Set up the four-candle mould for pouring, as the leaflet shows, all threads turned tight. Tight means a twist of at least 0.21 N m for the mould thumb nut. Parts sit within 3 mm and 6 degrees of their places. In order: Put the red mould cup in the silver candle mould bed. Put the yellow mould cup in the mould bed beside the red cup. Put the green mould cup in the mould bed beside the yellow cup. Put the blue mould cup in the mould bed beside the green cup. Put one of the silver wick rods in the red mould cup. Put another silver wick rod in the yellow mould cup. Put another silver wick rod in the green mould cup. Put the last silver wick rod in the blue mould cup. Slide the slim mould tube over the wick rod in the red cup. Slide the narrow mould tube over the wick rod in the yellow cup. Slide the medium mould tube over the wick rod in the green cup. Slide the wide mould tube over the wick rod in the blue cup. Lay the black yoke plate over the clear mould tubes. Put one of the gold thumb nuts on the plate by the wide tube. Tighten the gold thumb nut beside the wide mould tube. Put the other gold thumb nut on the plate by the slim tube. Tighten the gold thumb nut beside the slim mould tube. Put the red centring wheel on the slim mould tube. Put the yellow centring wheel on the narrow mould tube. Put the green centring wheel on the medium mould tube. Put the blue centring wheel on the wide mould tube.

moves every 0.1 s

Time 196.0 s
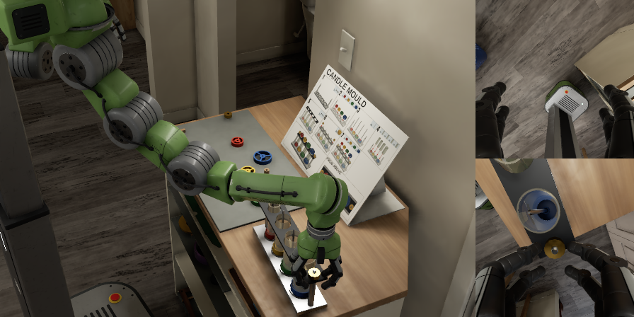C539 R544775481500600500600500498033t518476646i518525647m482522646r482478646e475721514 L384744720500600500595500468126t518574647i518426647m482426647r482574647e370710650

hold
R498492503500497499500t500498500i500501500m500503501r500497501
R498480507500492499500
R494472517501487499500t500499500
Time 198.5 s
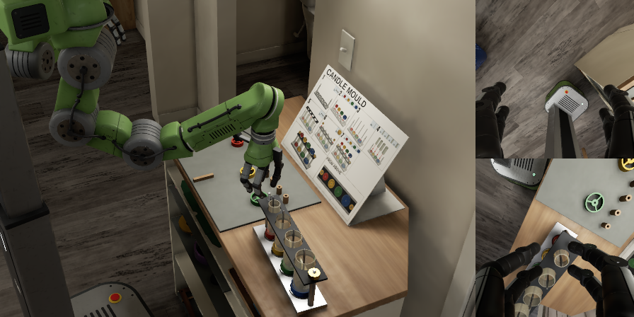C539 R516761546500600500559499581036t518474646i518526647m482526647r482474647e444726542 L384745721500600500595500468126t518574647i518426647m482426647r482574647e370710650

hold
hold
hold
B505507500
B513519499
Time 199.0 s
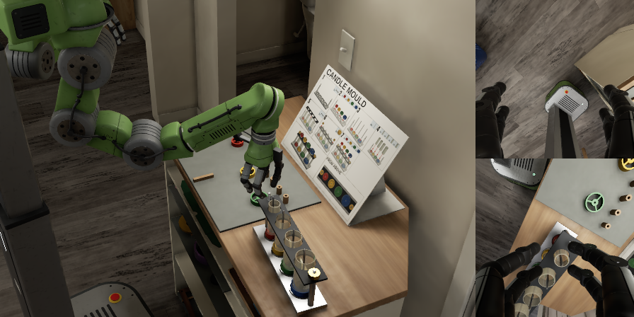C539 R516761546500600501559499581036t518474646i518526647m482526647r482474647e444726543 L384744721500600500595500468126t518574647i518426647m482426647r482574647e370710651

B522533499
R499499508 B527542499
B530546499
B530544499
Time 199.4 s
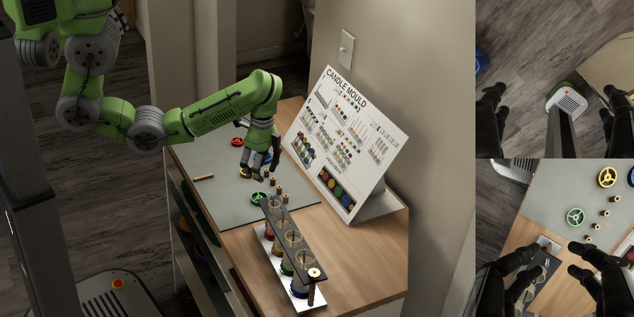C539 R515761565500600501559499581036t518474646i518526647m482526647r482474647e443726562 L384745741500600500595500468126t518574647i518426647m482426647r482574647e370710671

B526538499
B518527500
B508513500
hold
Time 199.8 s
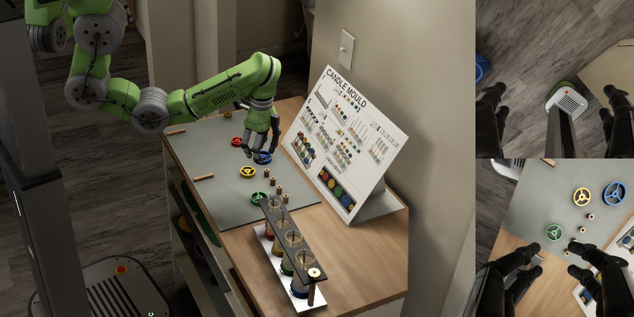C539 R516761581500600500559500580036t518474646i518526647m482526647r482474647e444726576 L385746757500600499595500468126t518574647i518426647m482426647r482574647e370709684

hold
hold
hold
hold
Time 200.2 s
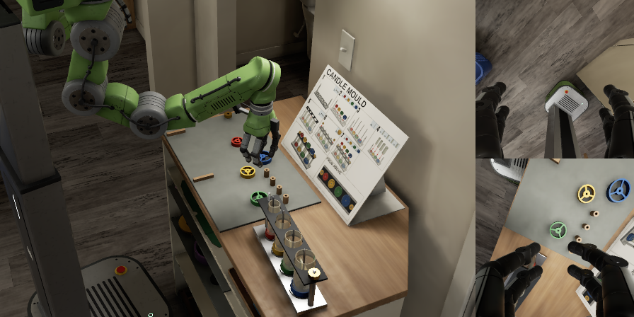C539 R515761577500600501559499580036t518474646i518526647m482526647r482474647e444726575 L385744753500600500595500468126t518574647i518426647m482426647r482574647e370710684

hold
hold
hold
hold
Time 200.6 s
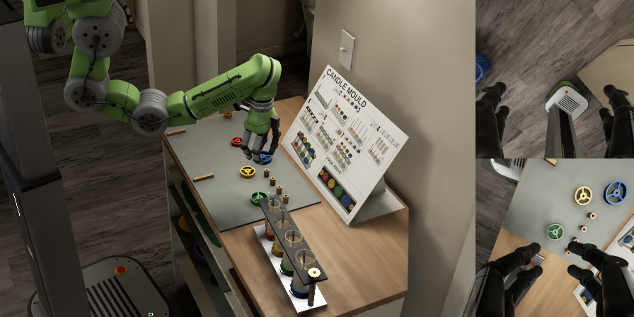C539 R516761580500600500559500580036t518474646i518526647m482526647r482474647e444726576 L385745755500600499595500468126t518574647i518426647m482426647r482574647e370710685

hold
R497503512500490500500
R493506527500479500500
R490509537500472500500
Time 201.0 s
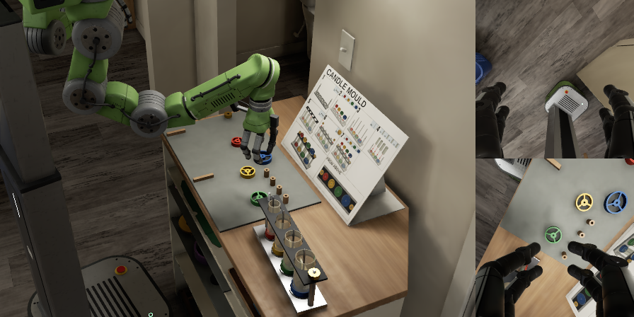C539 R514762584500600501547499588036t518474646i518526647m482526647r482474647e442727577 L385744754500600500595500468126t518574647i518426647m482426647r482574647e370710685

R489510540500468500500
R488511542500465500500
R488511544500463500500
R488512546501462500500
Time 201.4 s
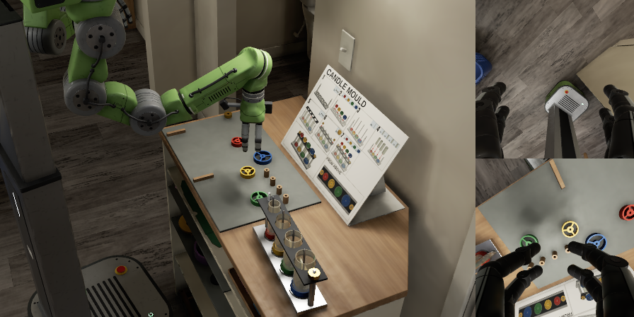C539 R510767602500600499499501600036t518474646i518526647m482526647r482474647e440729581 L385745755500600500595500468126t518574647i518426647m482426647r482574647e370710685

R488512547501462500500
R487512547501461500500
R487512548501461499500
R488512548501461499500
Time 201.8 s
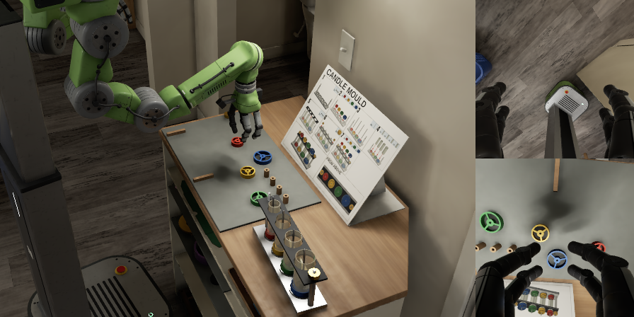C539 R505772623500600500445500584036t518474646i518526647m482526647r482474647e440730586 L385745755500600500595500468126t518574647i518426647m482426647r482574647e370710685

R488512548501460500500
R487511548501460500500
R487511547501461500500
R488512548501461500500
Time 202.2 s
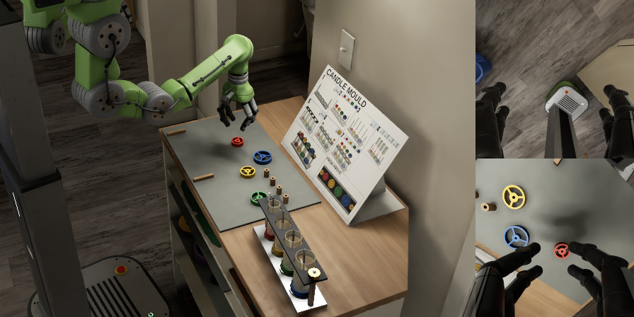C539 R499778644500600499408500539036t518474646i518526647m482526647r482474647e442730595 L385745755500600500595500468126t518574647i518426647m482426647r482574647e370710684

R488512548501461500500
R488512548502461500500
R488511547502461500500
R488511546502462499500
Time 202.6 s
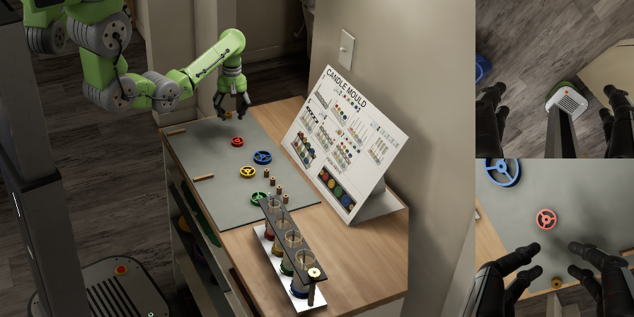C539 R494783664499600499402499483036t518474646i518526647m482526647r482474647e445727606 L385745755500600500595500468126t518574647i518426647m482426647r482574647e370710684

R489511545501463499500
R489511543501464500500
R490509541501466500500
R491508536502470500500
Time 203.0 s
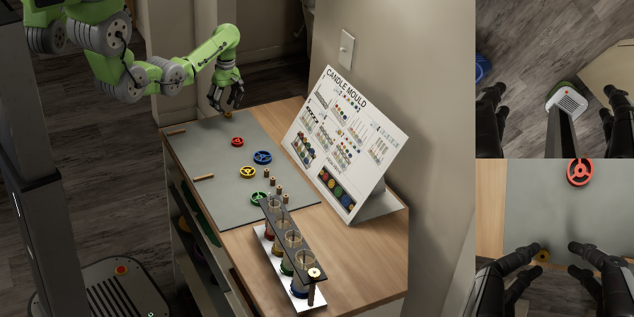C539 R490788683499600499424499435036t518474646i518526647m482526647r482474647e448722619 L385745755500600500595500468126t518574647i518426647m482426647r482574647e370710684

R493507529502475499500
R496504516502485499500
Re502482507
R501498498501500500500
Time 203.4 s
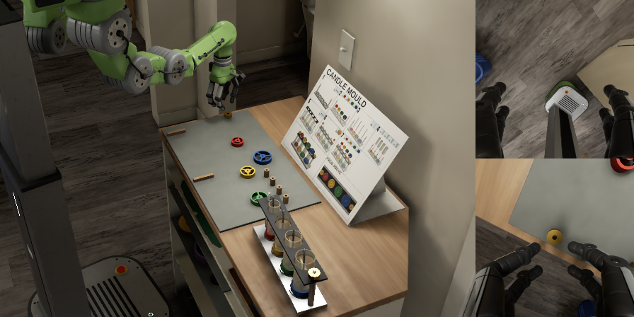C539 R487791692500600500441500419036t518474646i518526647m482526647r482474647e448719625 L385745755500600500595500468126t518574647i518426647m482426647r482574647e370710684

hold
hold
R500500499
hold
